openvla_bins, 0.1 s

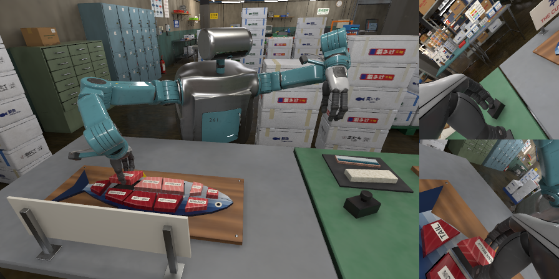R -273 115 696, 2 88 48, -8 -47 88, 39, tips 15 17 124, 21 70 125, 4 70 126. L 371 -83 665, 2 88 47, 5 -47 88, 45, tips 15 -16 124, 21 -77 126, 4 -77 126. Base. Camera 492, -2 -88 -48

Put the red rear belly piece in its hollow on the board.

128 130 129 128 128 128 61 128 128 128 128 128 128 128 128 128 128 128 128 128 128 128 121 128 128 128 128 128 128 128 128 128 128 128 128
